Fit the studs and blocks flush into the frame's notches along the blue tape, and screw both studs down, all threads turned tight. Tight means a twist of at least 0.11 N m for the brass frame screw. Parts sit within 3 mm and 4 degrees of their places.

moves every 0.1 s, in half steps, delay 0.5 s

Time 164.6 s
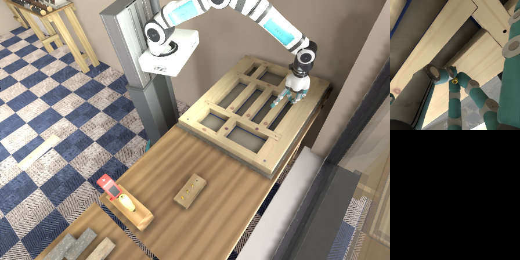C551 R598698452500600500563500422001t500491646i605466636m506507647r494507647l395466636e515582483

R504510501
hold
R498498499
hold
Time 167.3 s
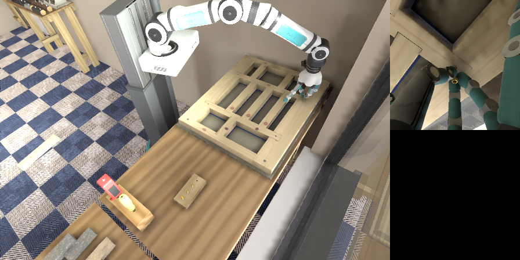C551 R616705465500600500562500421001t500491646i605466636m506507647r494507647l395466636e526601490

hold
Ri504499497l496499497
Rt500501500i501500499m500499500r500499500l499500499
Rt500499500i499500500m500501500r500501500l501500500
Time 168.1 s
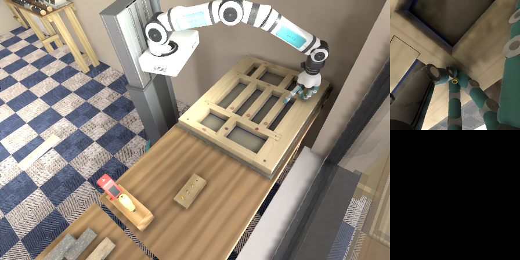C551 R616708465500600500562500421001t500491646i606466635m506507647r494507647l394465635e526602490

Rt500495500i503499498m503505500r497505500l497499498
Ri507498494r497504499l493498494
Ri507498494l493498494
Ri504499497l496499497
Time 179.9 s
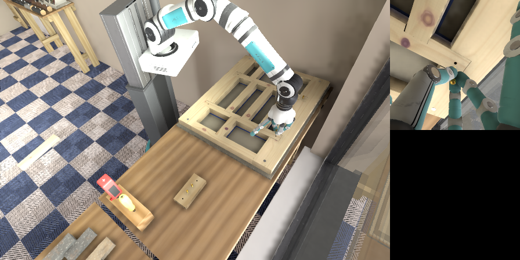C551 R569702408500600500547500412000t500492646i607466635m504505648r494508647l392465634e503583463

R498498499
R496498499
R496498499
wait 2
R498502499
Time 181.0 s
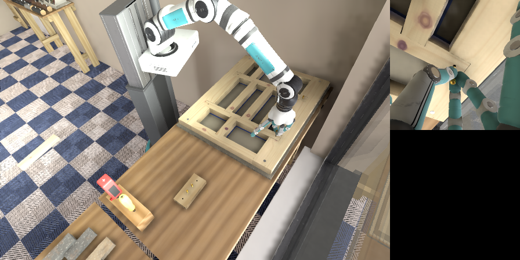C551 R570703408500600500547500412000t500492646i607466635m504505648r494508647l392465634e504584463

R499502502
hold
R497498501
hold
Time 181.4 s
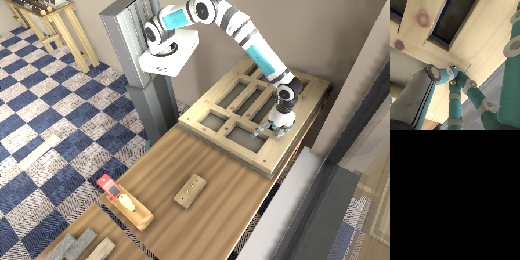C551 R570704408500600500547500412000t500492646i607466635m504505648r494508647l392465634e504585462

R497498501
R497502501
R499508504
R499510504
R499508504
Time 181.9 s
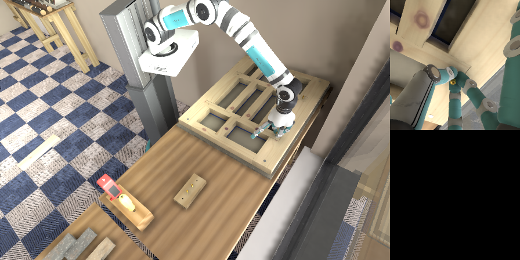C551 R570705408500600500547500412000t500492646i607466635m504505648r494508647l392465634e504586462

R499504502
hold
hold
hold
Rt500501500i502499499m499500500r500499500
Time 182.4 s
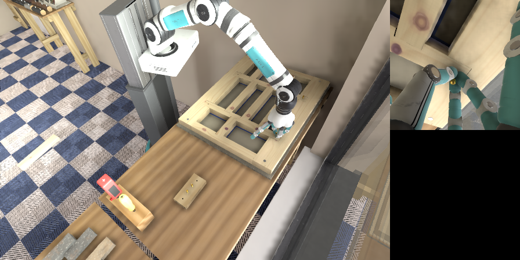C551 R570707408500600500547500412000t500492646i607466635m504505648r494508647l392465634e505586462

Rt500501500i501500500m500499500r500499500
Rt500499500m501501499r500501500
hold
Rt500498499m501502499r499501499
Rm501502500r499501500
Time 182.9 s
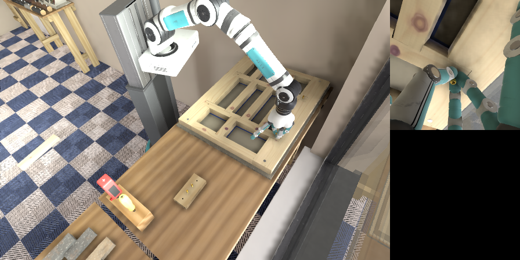C551 R570708408500600500547500412000t500492646i607466635m504505648r494508647l392465634e505587462

Rt500495500m503505500r497504500
Rt500495500i504498497m504506500l497499498
Ri505498496r498503499l496499497
Rt500498500i505498495r499501499l496499497
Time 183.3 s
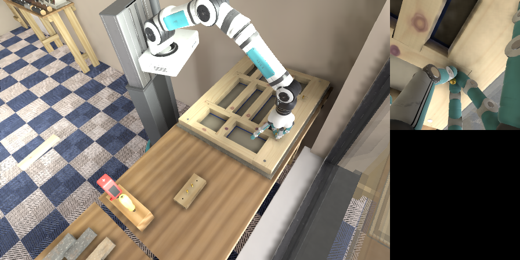C551 R570708408500600500547500412002t500491647i607466635m505505647r494509648l392465634e505587462

Ri504499496
Ri503499497l499500499
Rl499500499
hold
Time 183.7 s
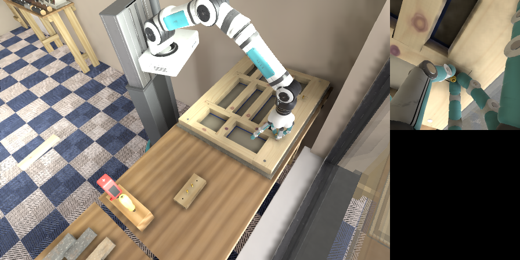C551 R570708408500600500547500412010t500487646i607466635m507509647r492512647l392465633e505587462

hold
R497488501i504499496
R497474501
R498456499
R498446499
R497452501
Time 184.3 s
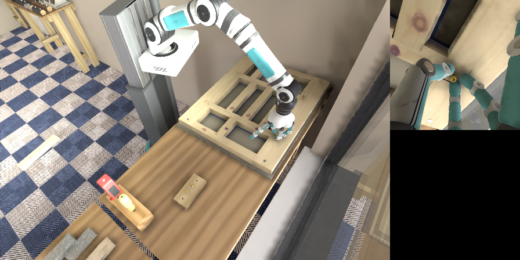C551 R570708408500600500547500412015t500485646i610464632m509512647r491513647l388464630e505587462

R497468501
R500484500
R500494500
hold
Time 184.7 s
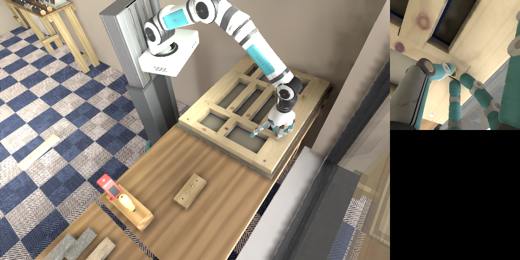C551 R570703408500600500547500412015t500485646i611464631m509512647r491513647l388464629e504584463

R497498501
B499499500
B493495500
B483487500
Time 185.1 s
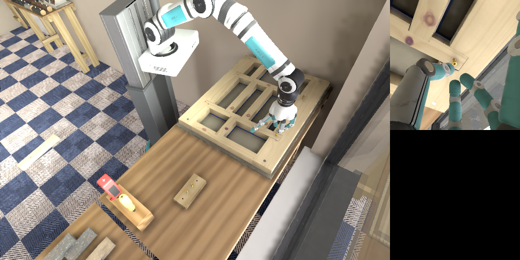C551 R570696408500600500547500412015t500485646i611464631m509512647r491513647l388464629e502580464

B471478500
B462470500
B457467500
B457467500
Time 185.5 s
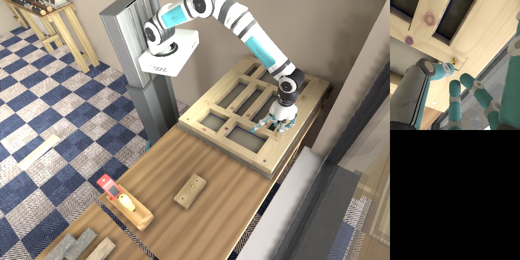C551 R570696408500600500547500412015t500485646i611464631m509512647r491513647l388464629e502580464

B461470500
B469476500
B480484500
hold
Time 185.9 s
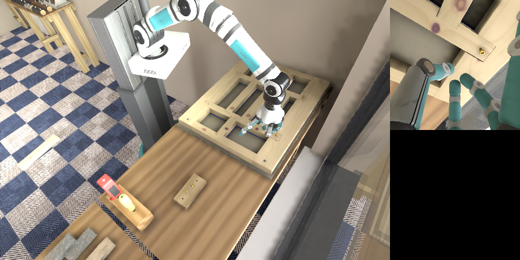C551 R553695404500600500547500412015t500485646i611464631m509512647r491513647l388464629e488580460

hold
hold
hold
hold
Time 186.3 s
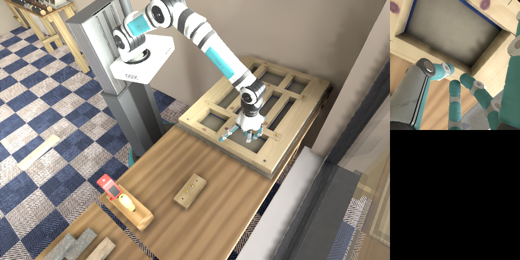C551 R535696399500600500547500412015t500485646i611464631m509512647r491513647l388464629e468580454

hold
hold
hold
hold
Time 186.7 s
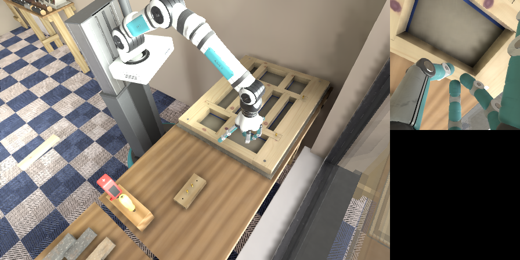C551 R534696398500600500547500412015t500485646i611464631m509512647r491513647l388464629e466580454

hold
R488500493t500498501m501502500r499502500
R474502484497498497500t500497501
R457506473491494490500t500498500
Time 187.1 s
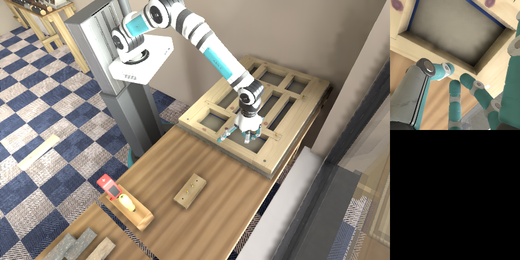C551 R534696398500600500547500412015t500485646i611464631m509512647r491513647l388464629e466580454

R445508465485490484500t500499500r499501500
R435510457477486481500
R429512455473482481500
R422512452471480485500
R416514445474478490500
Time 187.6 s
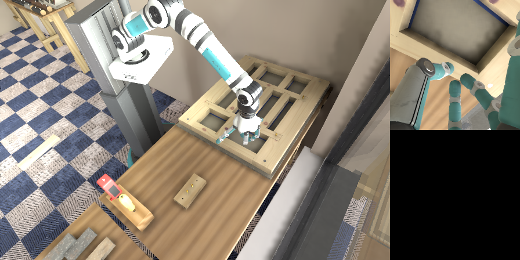C551 R532696397500600500547500412016t500484647i611464631m510513647r490513646l388464629e465579453

R412516439481478499500
R409516436488478508500
R411516435500478517500
R415514436511478523500
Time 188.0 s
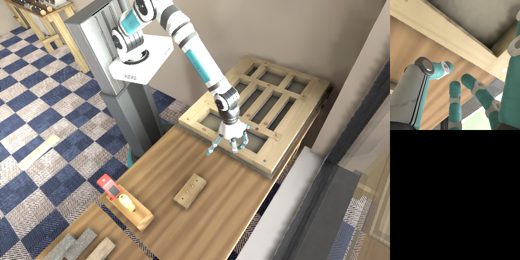C551 R519699387514598485555479419019t500482647i611464631m510514647r489515646l388464629e456571452

R424514442519478524500
R432512449524480522500
R436510453523484517500
R443508459520488514500
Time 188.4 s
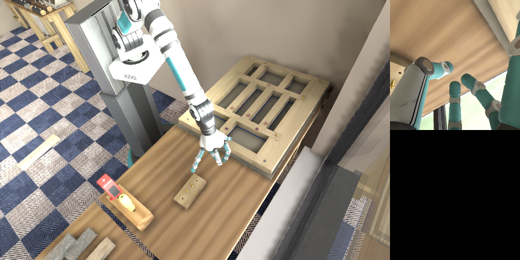C551 R500702374520595474567468433019t500482647i611464631m510514647r489515646l388464629e447569447

R456506469514494509500
R471504481507496505500
R484500492
hold
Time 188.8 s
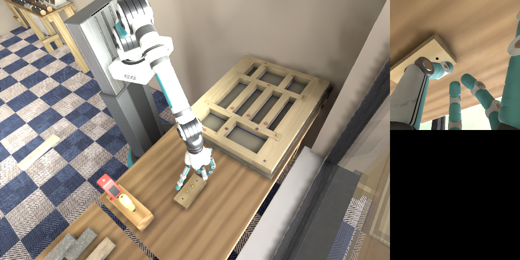C551 R483706362507599489581488443019t500482647i611464631m510514647r489515646l388464629e442577437

hold
hold
hold
hold
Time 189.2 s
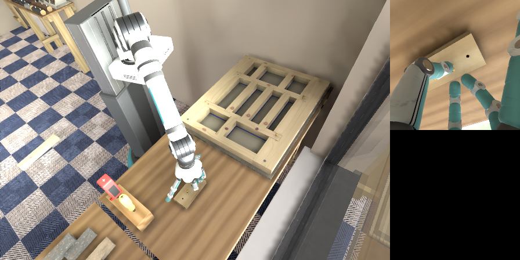C551 R474708355501600500585499447019t500482647i611464631m510514647r489515646l388464629e439585430

R500498504
hold
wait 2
R499502502
R499510504
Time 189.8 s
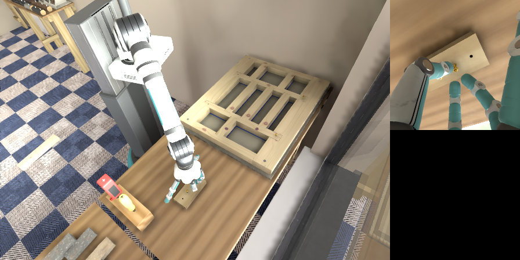C551 R473708354500600500585500447019t500482647i611464631m510514647r489515646l388464629e439586430

R499520504
R499524502
R499520502
R499514502
R499506502
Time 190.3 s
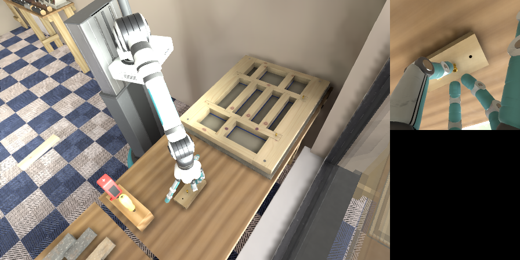C551 R473708354500600500585500447019t500482647i611464631m510514647r489515646l388464629e439586430

hold
hold
Rt500502500i502499498m499498500r501499500
Rt500505500m497496500r503496500
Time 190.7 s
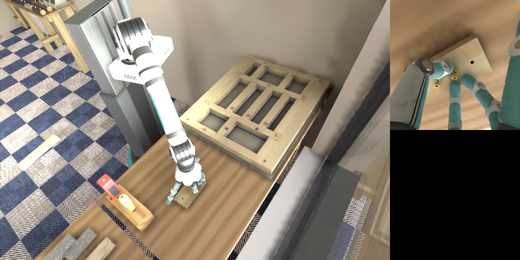C551 R473713355500600500585500447019t500482647i611464631m510514647r489515646l388464629e440589429

Rt500505500m497496500
Rt500505500m496495500r503496500
Rt500505500m496495500r503496500
Rt500505500m496495500r503496500
Rt500506500m495494502r503495500
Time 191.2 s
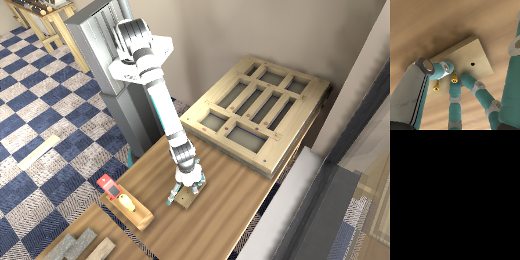C551 R473714354500600500585500447018t500483647i611464631m510513647r490514647l388464629e440589428

Rt500505500m495494501r505495501
Rt500502498
Rt500503497i499500500m498498496r502498497l502500502
Ri499500501r501498496l503501503
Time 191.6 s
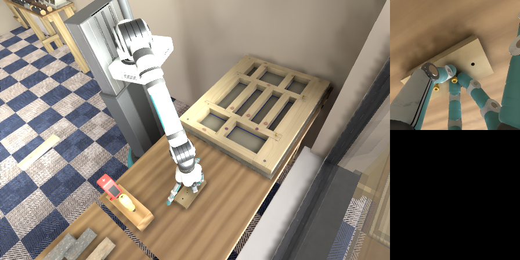C551 R473714354500600500585500447006t500490647i612464630m507508648r492510647l388464629e440589428

Rt500503498m499499497
Ri501500499l501501501
hold
hold
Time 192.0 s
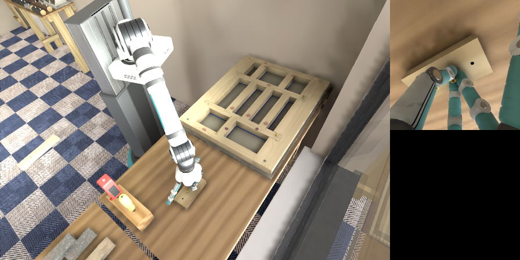C551 R473714354501600500585500447000t500491648i612464630m504505650r494507650l388464629e440589428

R499486502i498500501m500499499l499499499
R500470504
R506454519
R514446542
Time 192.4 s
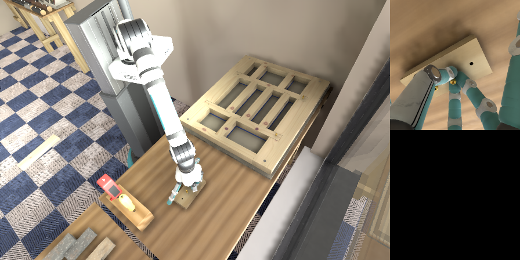C551 R473714354500600500585500447000t500492647i610464632m504505648r494508647l390465632e440589428

R527454572
R535470594
R540482605
R539484606
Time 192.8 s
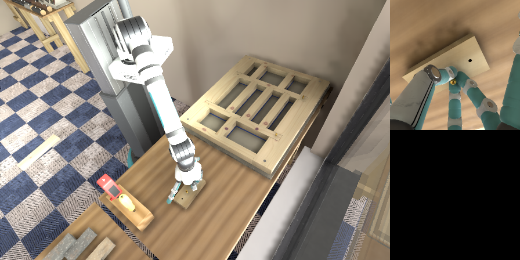C551 R473710355500600500585500447001t500492647i608465633m504505648r494508647l391464632e440587429

R539486606
R539488606
R540490605
R538492604
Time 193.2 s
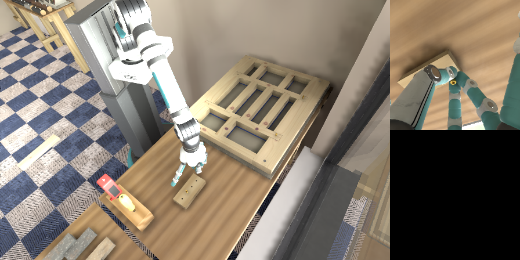C551 R479703371500600500585500447001t500492647i608465633m505505648r494508647l390464632e441575438

R537492606
R539492606
R540494605
R540494605
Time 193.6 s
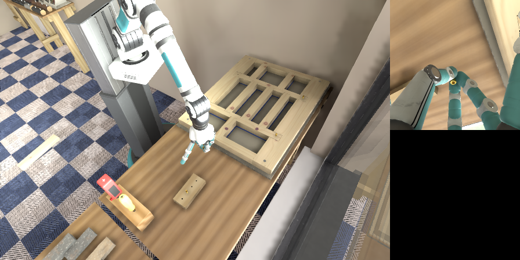C551 R488700394500600500585500447001t500492647i608465633m505505648r494508647l390464632e445565449

R538494604
R538494604
R538496604
R540496605
